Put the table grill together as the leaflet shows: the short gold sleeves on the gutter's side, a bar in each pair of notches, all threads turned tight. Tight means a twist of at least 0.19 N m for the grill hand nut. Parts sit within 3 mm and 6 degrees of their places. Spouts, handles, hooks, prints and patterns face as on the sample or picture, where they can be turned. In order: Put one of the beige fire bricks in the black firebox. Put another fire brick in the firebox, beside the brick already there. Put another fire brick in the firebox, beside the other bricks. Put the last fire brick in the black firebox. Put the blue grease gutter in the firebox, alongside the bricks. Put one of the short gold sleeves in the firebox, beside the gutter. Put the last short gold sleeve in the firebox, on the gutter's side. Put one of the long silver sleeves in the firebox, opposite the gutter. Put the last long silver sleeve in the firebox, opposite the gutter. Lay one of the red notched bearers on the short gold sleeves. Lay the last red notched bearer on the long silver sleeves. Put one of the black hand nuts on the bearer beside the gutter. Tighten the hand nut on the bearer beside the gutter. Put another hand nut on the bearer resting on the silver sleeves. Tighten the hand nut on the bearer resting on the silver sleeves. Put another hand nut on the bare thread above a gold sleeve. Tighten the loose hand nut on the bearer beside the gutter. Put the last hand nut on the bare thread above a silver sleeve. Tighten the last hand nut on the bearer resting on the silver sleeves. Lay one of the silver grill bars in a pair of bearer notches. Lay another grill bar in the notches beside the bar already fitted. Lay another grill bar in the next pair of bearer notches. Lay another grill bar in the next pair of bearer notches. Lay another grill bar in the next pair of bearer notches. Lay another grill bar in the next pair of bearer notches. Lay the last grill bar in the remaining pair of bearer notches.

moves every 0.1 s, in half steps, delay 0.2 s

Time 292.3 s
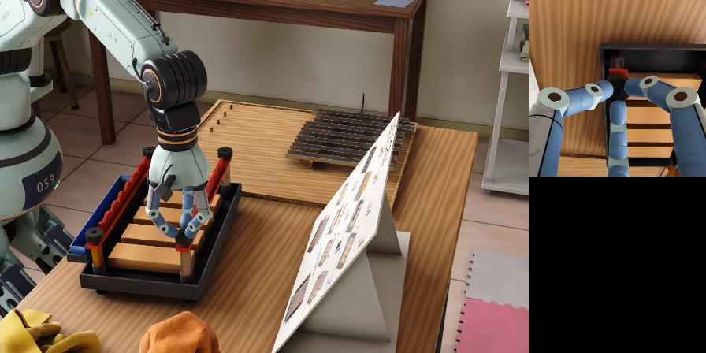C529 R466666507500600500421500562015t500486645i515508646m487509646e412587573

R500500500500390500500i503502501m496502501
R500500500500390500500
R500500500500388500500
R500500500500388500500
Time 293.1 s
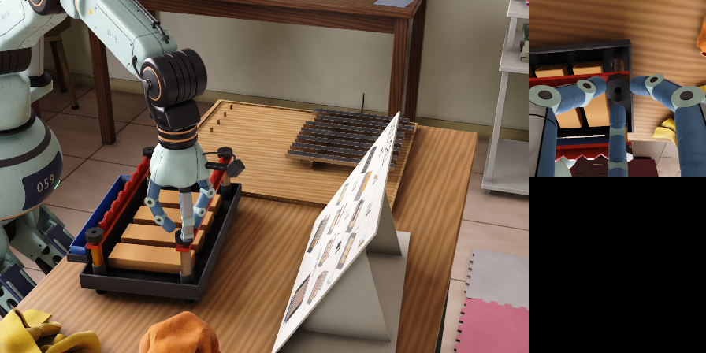C529 R466666507500600499430500429028t500478646i519511647m481511647e412586574

R500500500500390500500
R500500500500388500500
R500500500500388500500
R500500500502388501500
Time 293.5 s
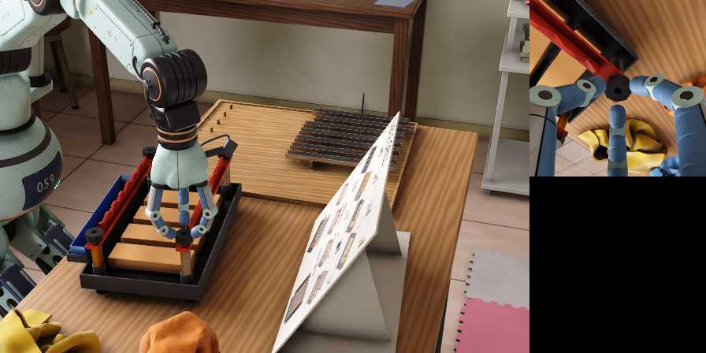C529 R466666507500600499516500401028t500478646i519511647m481511647e412586573

R500500500502388501500
R500502500500388500500
R500500500500388500500
R500498500500390500500
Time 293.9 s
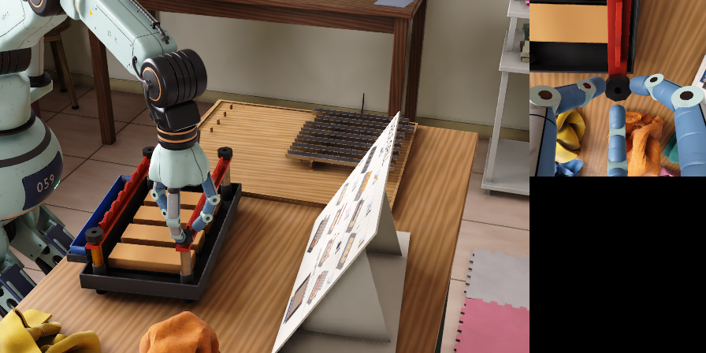C529 R466666507500600500584500446028t500478646i519511647m481511647e412587573

R500500500500390500500
R500500500500388500500
R500500500500386500500
R500500500500388500500
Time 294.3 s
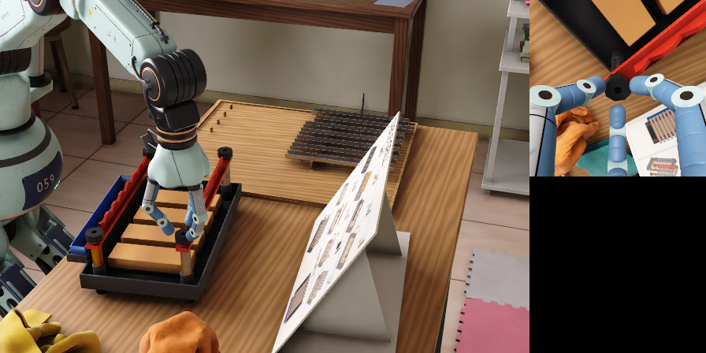C529 R466666507500600500597500525028t500478646i519511647m481511647e412586573

R500500500500390500500
R500500500500390500500
R500500500500388500500
R500500500500388500500
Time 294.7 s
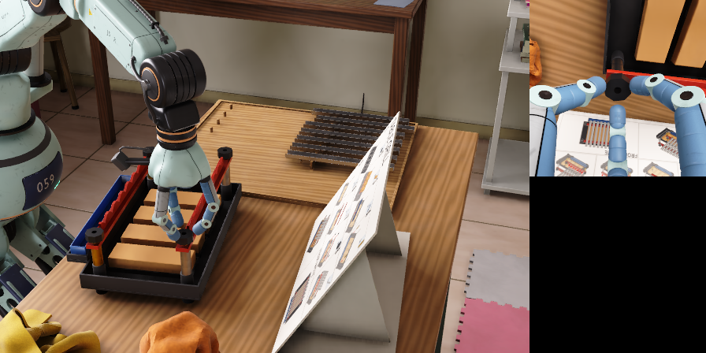C529 R466666507500600500555500584028t500478646i519511647m481511647e412587573

R500500500500396500500
R500500500500434500500
hold
hold
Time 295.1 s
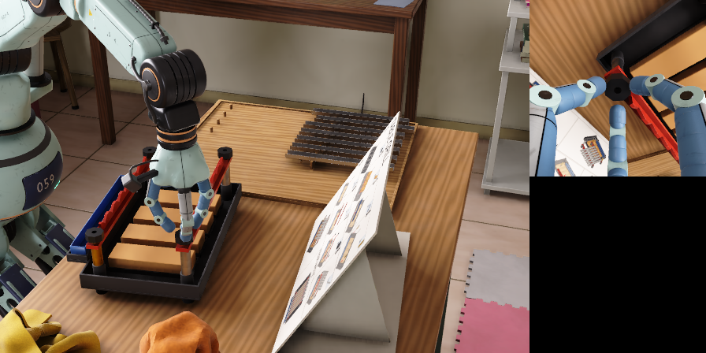C529 R466666507500600500466500594028t500478646i519511647m481511647e412587573

hold
R500506500t500504500i496498500m505498500
R500510500500508500500
R500508500500546500500t500504500i496498500m505497500
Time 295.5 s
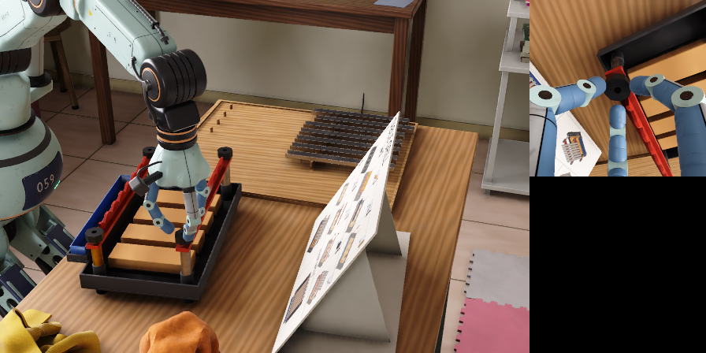C529 R466666507500600500457500590028t500478646i519511647m481511647e412587573

R500502500500588500500t500503499i495497498m505497498
R500502500499608502500t500504498i493497496m506495496
R500504500499612502500t500506498i492496496m508495496
R500504500500612500500m507495497
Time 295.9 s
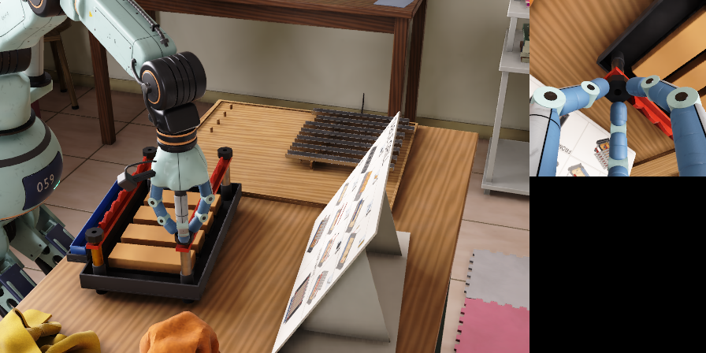C529 R466667507500600500499500600019t500482646i516508646m485510647e412587573

R498504499500614500500t500503499i492497497m508495497
R498504499500612500500t500504498i491496496m509495496
R498504499500612500500t500505498i490495496m510494495
R498504499500614500500t500506497i489495495m511493494
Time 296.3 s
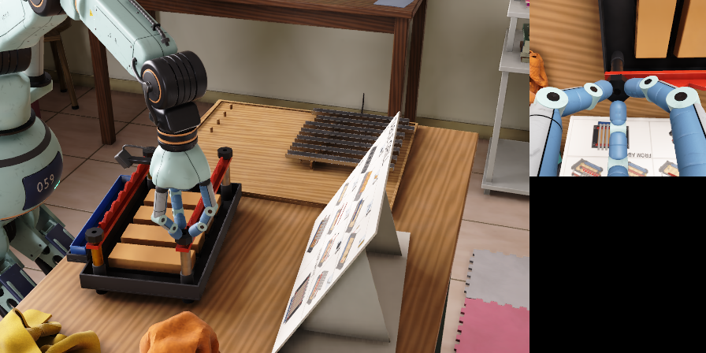C529 R466667507500600500573500568015t500485645i515508646m486508646e412587573

R498504499500614500500t500507497i488494494m512493494
R498504499500612500500i487493493m513492492
R498504499500612500500t500508496i486493493m514492492
R498504499500612500500t500509495i485492491m515491491
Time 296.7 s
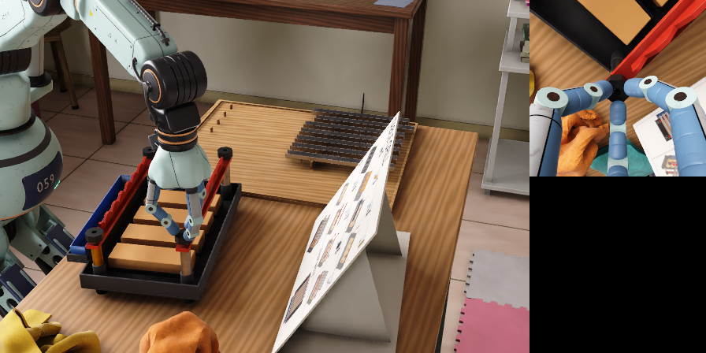C529 R466667507500600499600500491015t500485645i515507646m487508646e412587573

R499504502500612500500t500510495i484492491
R499504502500614500500
R499504502500614500500
R499504502501614498500
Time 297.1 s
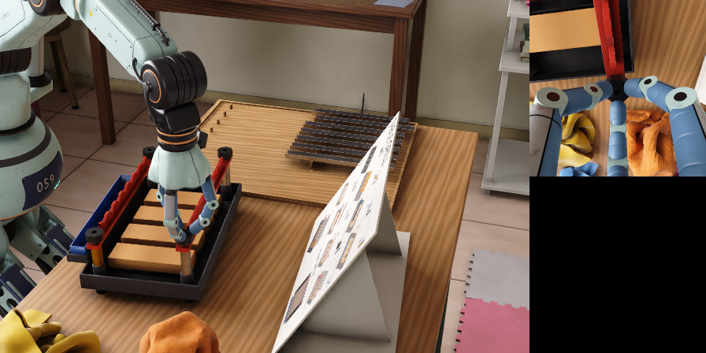C529 R466667507500600499569499428015t500485645i515507646m486508646e412587573

R500504500501612498500
R500504500502614501500
R500504500502614501500
R499504502500614500500
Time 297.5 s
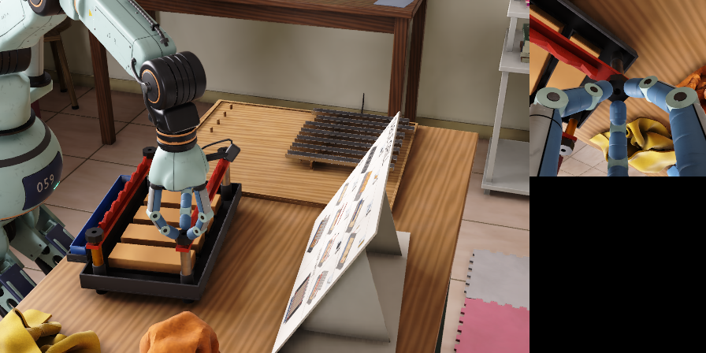C529 R466667507500600500482500402015t500485645i515507646m487508646e412587573

R500504503498614499500
R502504501500614500500
R502504501500616500500t500509496i485492492
R500504500500614500500
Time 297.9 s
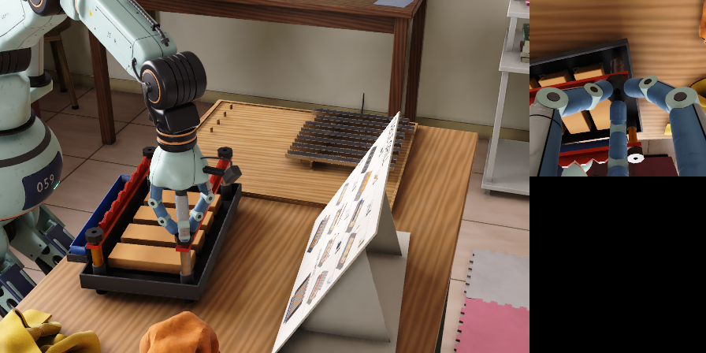C529 R466667507500600499415500447015t500485645i515507646m487508646e412587573

R500504500500612500500
R500504500500614500500
R503504500500606500500
R501504498500568500500t500508496i486493492m514492492
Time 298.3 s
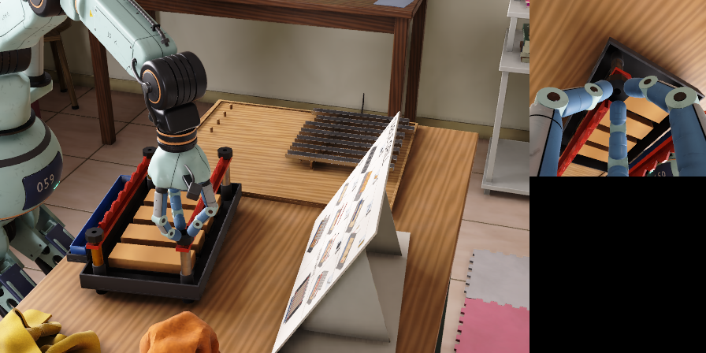C529 R466667507500600500402500517015t500485645i515507646m487508646e412587573

hold
hold
hold
R500500500t500506497i488494494m512493494
